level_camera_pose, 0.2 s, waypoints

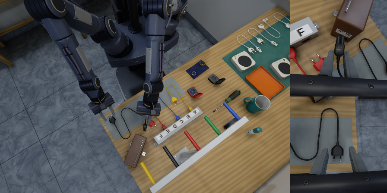R -210 850 213, 21 88 -42, -80 -10 -60, 40. L -22 857 176, -18 81 -56, -98 -17 7, 18. Base. Camera 938, -2 94 35, 100 3 0
R447712303521588458420490440040 L495714294482581444402483507018 B500500500

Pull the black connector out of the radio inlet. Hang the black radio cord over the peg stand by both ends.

R446726304522590463416498446058 L495714294482581444402483507000 B500500499
